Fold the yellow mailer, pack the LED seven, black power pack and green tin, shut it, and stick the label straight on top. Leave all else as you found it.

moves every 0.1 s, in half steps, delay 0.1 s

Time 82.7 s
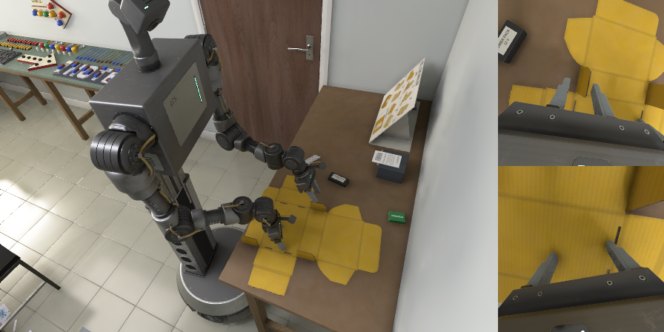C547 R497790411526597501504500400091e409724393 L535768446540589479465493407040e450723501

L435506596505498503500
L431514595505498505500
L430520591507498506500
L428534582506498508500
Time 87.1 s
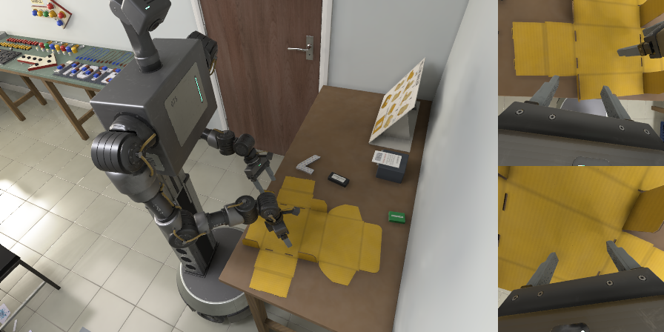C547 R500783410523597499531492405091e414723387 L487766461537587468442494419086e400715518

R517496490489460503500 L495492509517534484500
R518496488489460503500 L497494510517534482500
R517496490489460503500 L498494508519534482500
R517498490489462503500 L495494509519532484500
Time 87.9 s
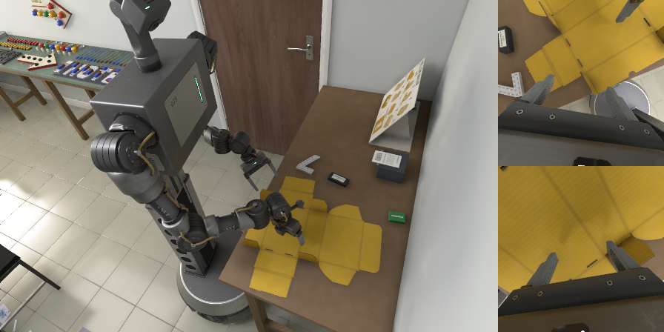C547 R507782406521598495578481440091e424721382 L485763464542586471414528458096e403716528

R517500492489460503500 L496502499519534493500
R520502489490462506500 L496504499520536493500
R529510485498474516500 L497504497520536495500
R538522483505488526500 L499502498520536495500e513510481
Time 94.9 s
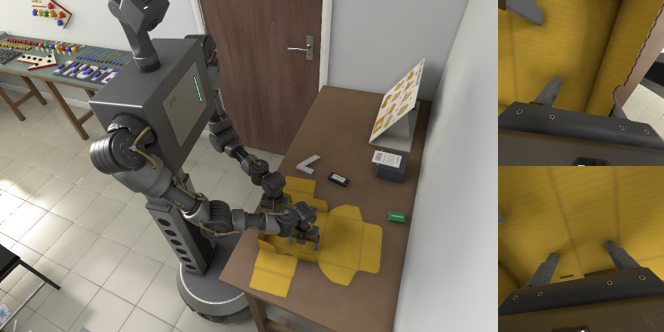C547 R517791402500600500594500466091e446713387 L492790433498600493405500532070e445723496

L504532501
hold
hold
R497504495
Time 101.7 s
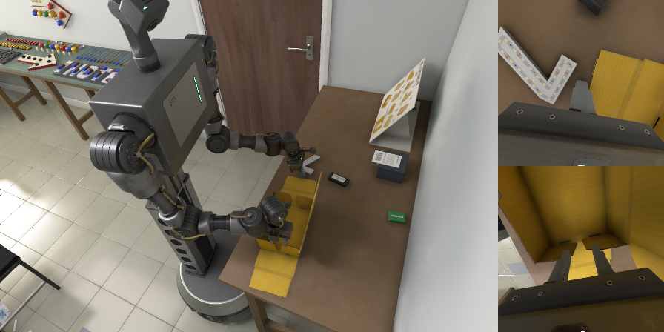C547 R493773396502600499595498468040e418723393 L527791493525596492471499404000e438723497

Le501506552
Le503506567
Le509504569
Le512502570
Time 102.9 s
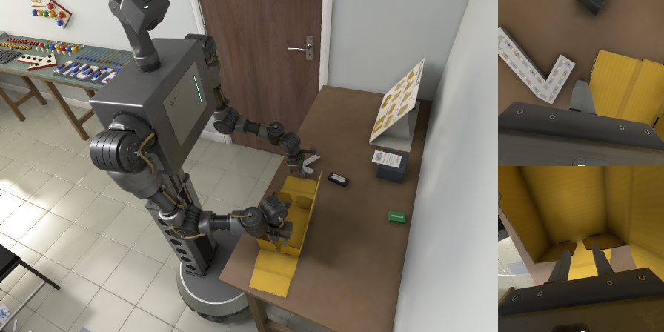C547 R493773396502600498595498468040e418723393 L527791491525597493471500404000e446723526

L502496486
L502488486
R494532498503502503500 L501472482
L497458479
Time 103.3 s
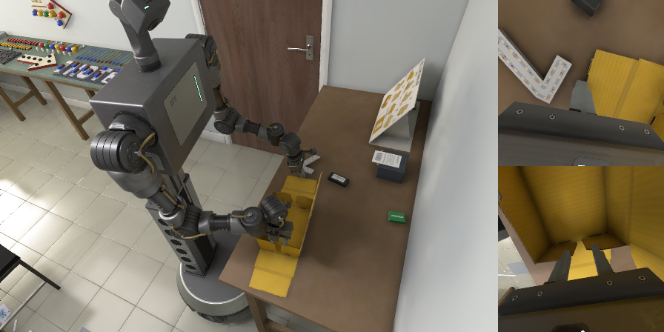C547 R493773396502600499595498468040e418723393 L527789490525597493471501404000e446723526

L494446469
L491440464
R494530498 L497468481
L507508506
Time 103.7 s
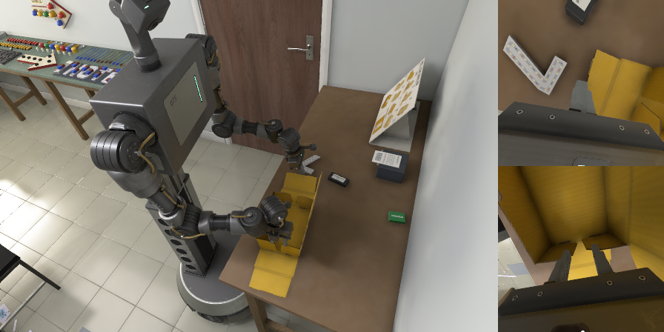C547 R493773396502600499594498467040e418723393 L526779487525597493470501404000e443724520

L512544524
R494532498501500504500 L513556528
L508552515
L504540501
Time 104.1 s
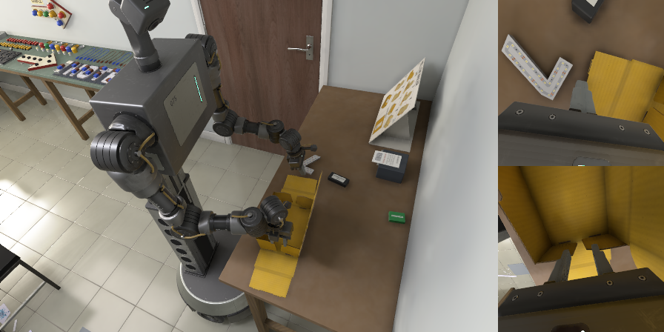C547 R493773396502600499594498467040e418723393 L528788492525597492470500405000e445723525

L499520487496502501500
L497502481489504503500
L495486474482506504500
L494476469476508506500
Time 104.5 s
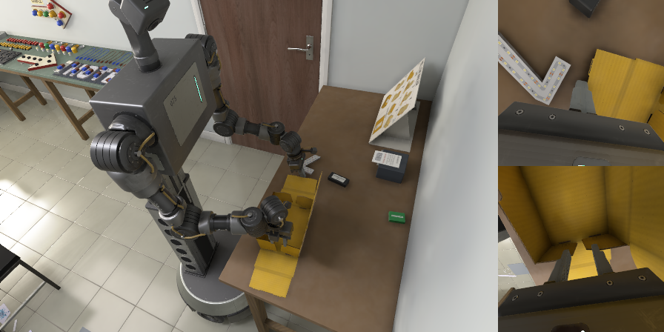C547 R493773396502600499594498467040e418723393 L528789490524596486468494405000e444724521

L489470456472510505500
L486468444468512502510
L482466437469516498500e512496425
L482464437468516496527e520494441
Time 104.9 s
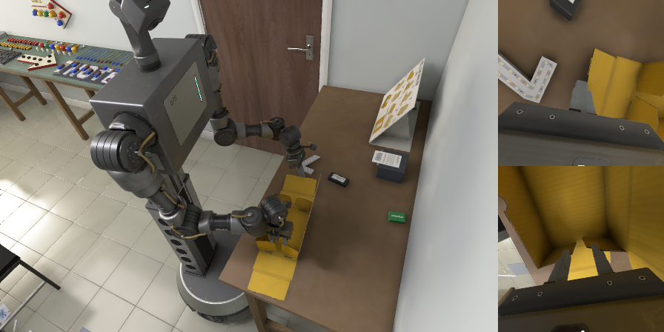C547 R493774397501600499595498468041e418723393 L525782482521592466462476411000e445724505

L486460444473512491500e507496467
L486456451481508487532e482500489
R496516499 L491452450488504482500e465502507
L496452447491502481513e459502516
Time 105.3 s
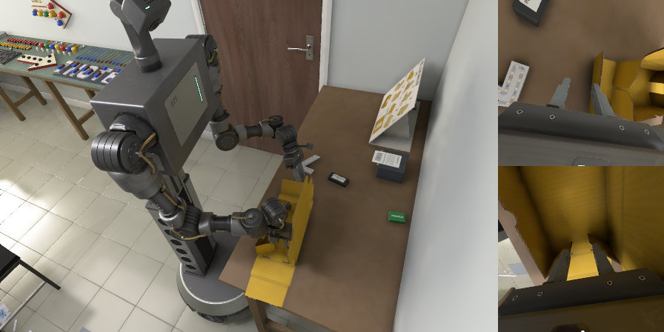C547 R493775396501600499594498467042e417723392 L523774473526584453454468417044e443724501

L496456439493502481500e454500500
L491464431494502484513e452496479
L489476427495500488500e454496479
L488486430496500493512e461496492
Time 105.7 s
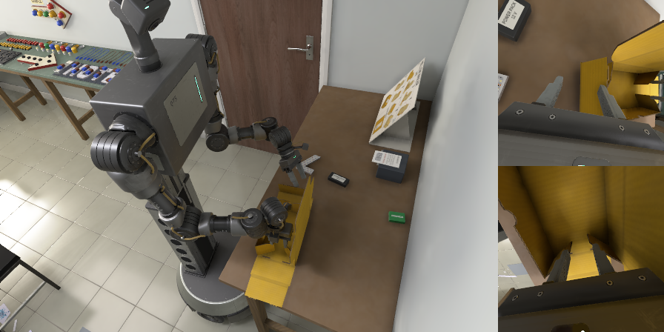C547 R493775396502600499594498467041e417723392 L521766460534579449450470419066e434723499

L485502440496500499500e476498506
L485514448495502503500e492500514
L486530459494504507500e505502514
L488540468494506509480
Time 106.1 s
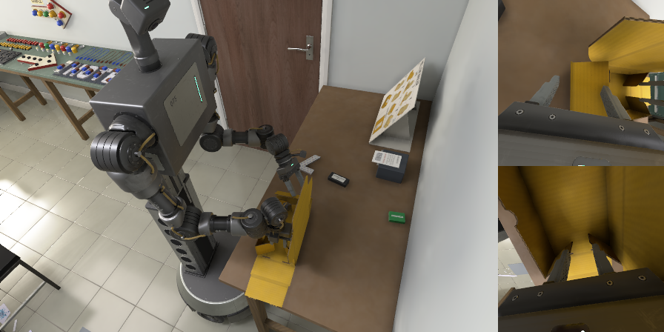C547 R493775396501600499595499467042e417723392 L518768450533578446450467420078e431723501

L488542474500502506500
L488538476507498504469
L492528483516492500500
L496524491523488500500
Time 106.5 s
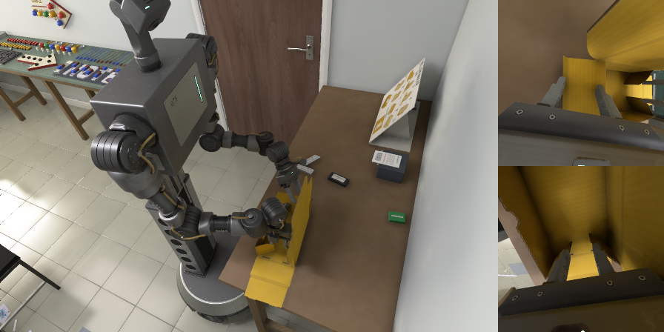C547 R493775396501600499594499467042e417723392 L517773447533580449451468419047e430723501

L498526493520490501500
hold
L498528491
hold
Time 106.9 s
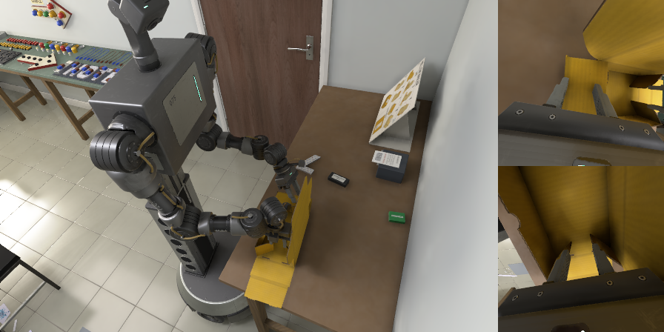C547 R493775397501600499594499467042e417723392 L516773447535583456455474415047e428723501

L498528491506500502500
hold
hold
R502506499502502501500 L498518491497506505512
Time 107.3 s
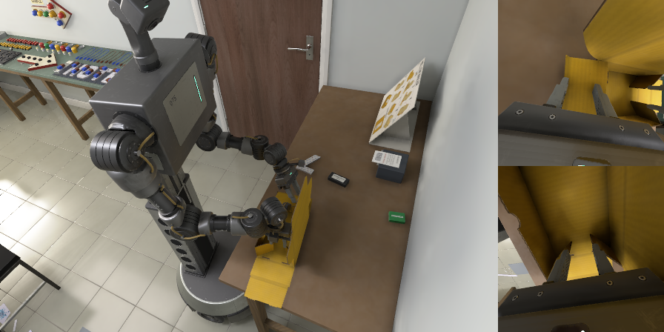C547 R493775397501600499594499467042e418723392 L516773447536582456455473415046e428723501

R504496501 L494506492488512507500e516500488
R502484499 L491496494481516507500e531502500
R501476498 L494482500480516505500e541504511
R499480498 L494484507486510505500
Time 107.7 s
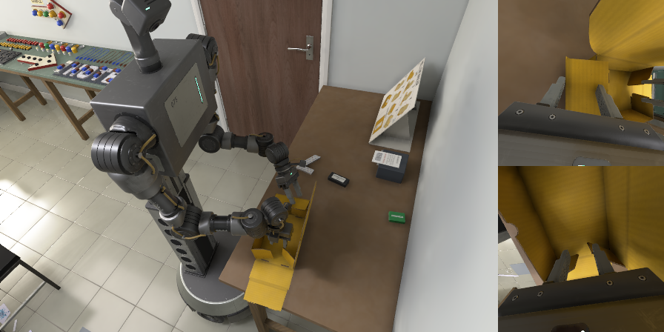C547 R493773396501600500594500466042e417723395 L515772445528578443449462423058e432724500

R497492497 L495492505493506502500
R497508495
R499520496
R501526502
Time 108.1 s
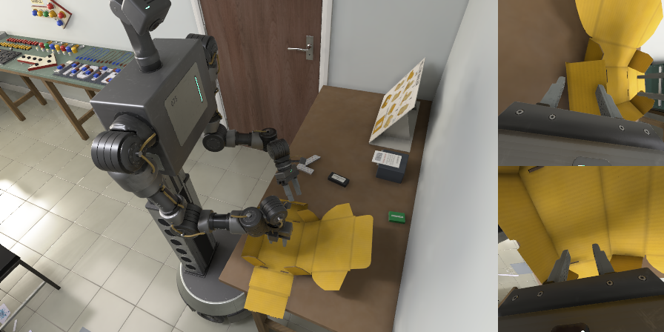C547 R493773395501600500594499466042e417723394 L514771446525576440448459425058e434724501

R504524507 L504502501502498501489
R504516509 L508512502507494498500
L510522501516490494500
L507528498525486492500
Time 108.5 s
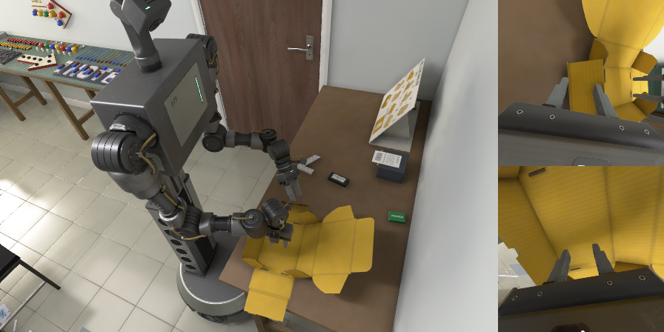C547 R493776397500600500594500466042e417723392 L516773446528578445450463422047e432723500

L503528495529484493500
L501520498520488495500
hold
hold
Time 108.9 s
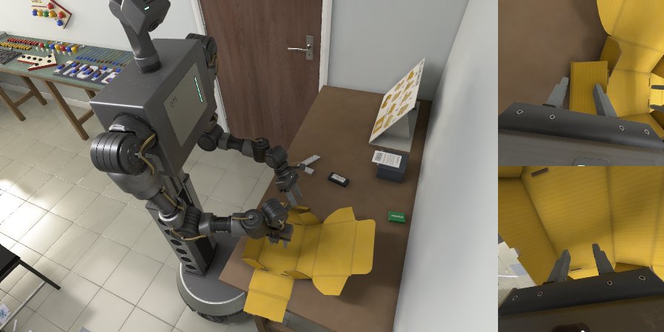C547 R493776396501600500594499466042e417723392 L516776446535584458455475414047e428723503

hold
hold
hold
R500502500 L505514497513494499497
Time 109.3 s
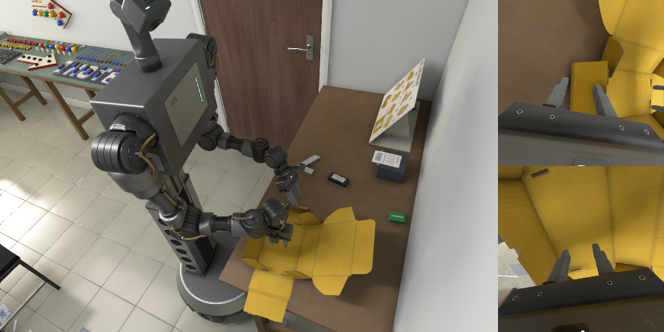C547 R493776397501600500594499466042e417723392 L516776446535584458455475414047e428723503

R500504500500500500489 L509528498526486497495
R500502500 L508540500534482497500
R500498500 L503544505536482495500
R500494500 L504542507537482493500
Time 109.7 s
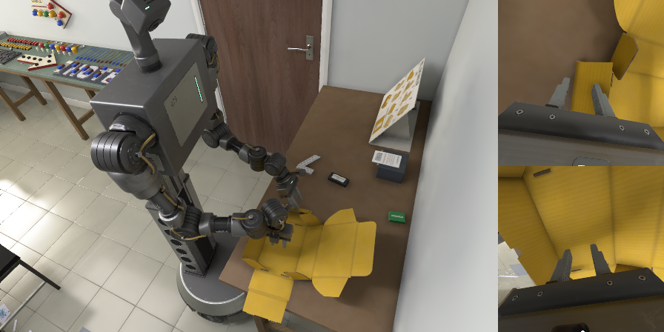C547 R493776397501600500594499466031e417723392 L517782445540589477463493407042e438724508

R500494500 L507536512536482491465
R500492500 L507520514523488492500
R500490500 L504510516
R502490501 L503502513
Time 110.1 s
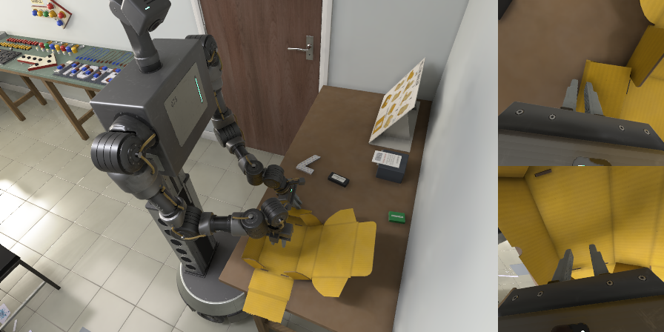C547 R493775396501600500594499466031e417723393 L519787447545589495471510405004e448724506

R501494502 L501500511
L500500506498500501500
L500502500495502503500
R499502498 L501502498490504506500
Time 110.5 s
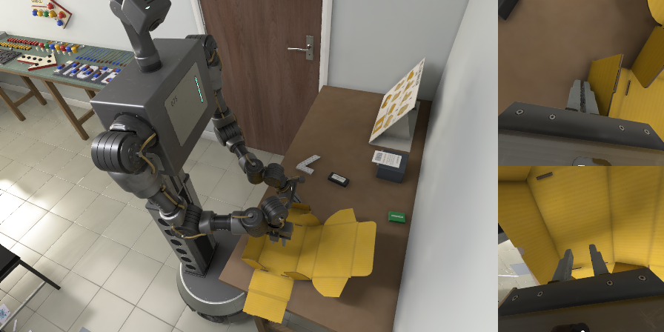C547 R493774397500600500594499466031e418723394 L519787449545589495471509405005e447724507

R498506499 L501504498486508505500
R500510500 L500510500486506505500
R499510502 L500518500491504502500
R500508500 L498526499
